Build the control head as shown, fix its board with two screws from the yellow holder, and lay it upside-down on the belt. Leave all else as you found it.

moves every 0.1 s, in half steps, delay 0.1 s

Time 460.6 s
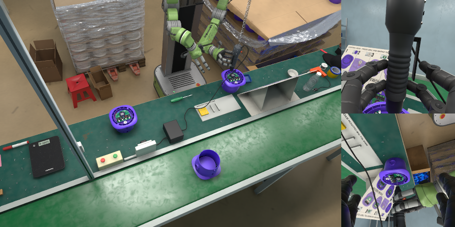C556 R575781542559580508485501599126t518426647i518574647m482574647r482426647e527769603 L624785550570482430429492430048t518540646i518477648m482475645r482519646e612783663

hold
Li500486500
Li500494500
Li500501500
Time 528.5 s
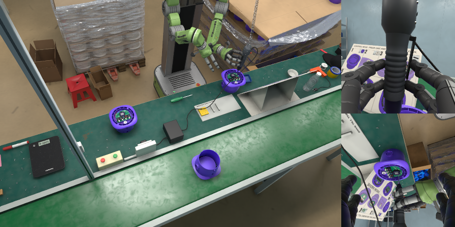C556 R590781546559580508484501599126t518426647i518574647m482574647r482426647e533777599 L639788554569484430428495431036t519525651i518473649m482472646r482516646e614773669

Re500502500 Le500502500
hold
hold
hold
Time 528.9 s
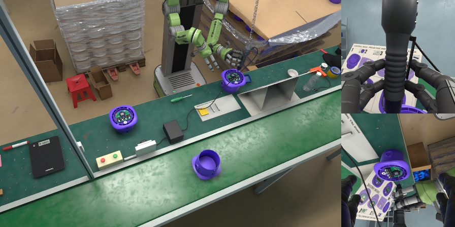C556 R590782547559580508484501599126t518426647i518574647m482574647r482426647e533777599 L639788554569484430428495431036t519525651i518473649m482472646r482516646e614773669

hold
hold
hold
hold
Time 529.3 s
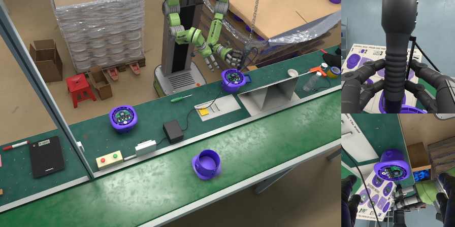C556 R590782547559580508484501599126t518426647i518574647m482574647r482426647e533777599 L639788554569484430428495431036t519525651i518473649m482472646r482516646e614773669

hold
hold
hold
hold
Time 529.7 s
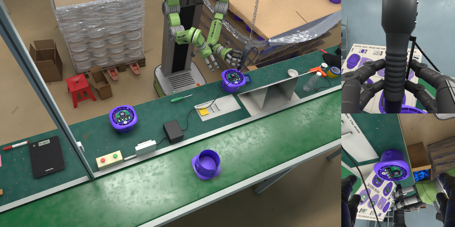C556 R590782547559580508484501599126t518426647i518574647m482574647r482426647e533777599 L639788554569484430428495431036t519525651i518473649m482472646r482516646e614773669

L500502504
R501500502e500502500 L500504504e499504498
Re500502500
hold
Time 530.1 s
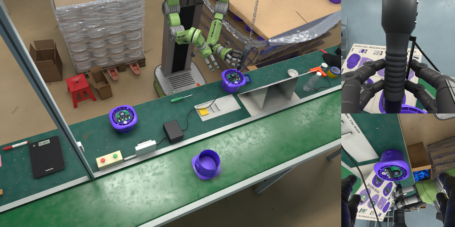C556 R590782546559580508485501599126t518426647i518574647m482574647r482426647e533777599 L639789555569484430428495431036t519525651i518473649m482472646r482516646e614774669

hold
hold
hold
hold
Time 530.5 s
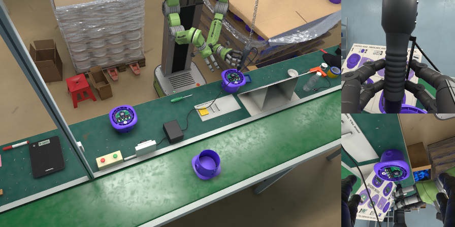C556 R590782546559580508485501599126t518426647i518574647m482574647r482426647e533777599 L639789555569484430428495431036t519525651i518473649m482472646r482516646e614774669

hold
R499500503e500504500 L501502502e499502498
R500502504e500504500 Le499504498
Re500502500 L502502503
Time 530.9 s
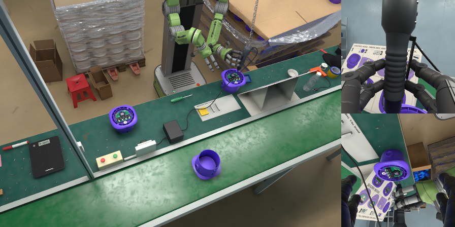C556 R590782547559580508485501599126t518426647i518574647m482574647r482426647e533777599 L639789554569484430428495431036t519525651i518473649m482472646r482516646e614774669

R501500502e500502500 Le500502500
hold
hold
R501498502
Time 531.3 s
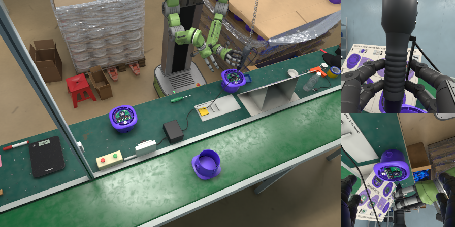C556 R590782547559580508484501599126t518426647i518574647m482574647r482426647e533778599 L639789554569484430428495431036t519525651i518473649m482472646r482516646e614774669

hold
hold
hold
hold
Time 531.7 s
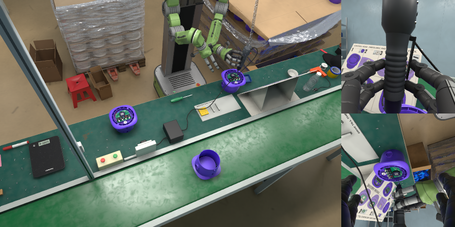C556 R590782547559580508484501599126t518426647i518574647m482574647r482426647e533778599 L639789554569484430428495431036t519525651i518473649m482472646r482516646e614774669

hold
hold
hold
hold
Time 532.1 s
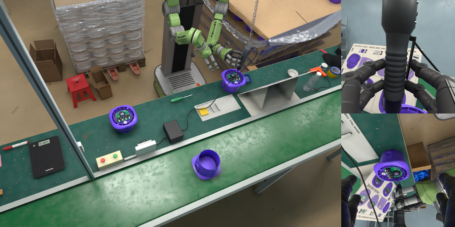C556 R590782547559580508484501599126t518426647i518574647m482574647r482426647e533778599 L639789554569484430428495431036t519525651i518473649m482472646r482516646e614774669

hold
hold
hold
hold
